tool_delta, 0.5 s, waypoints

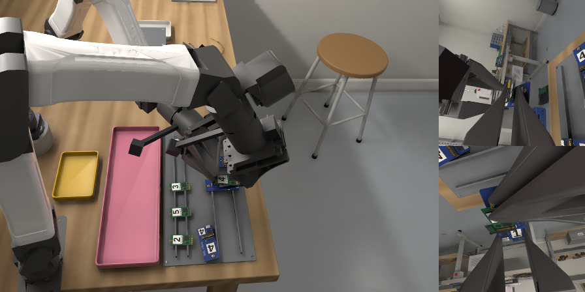R 93 541 396, 50 87 1, -4 1 100, 29. L 30 542 400, 66 6 -75, -9 100 0, 12. Camera 1466, 6 76 65, 100 -8 0

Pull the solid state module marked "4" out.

R500500500500500500490 L499500511500500500500
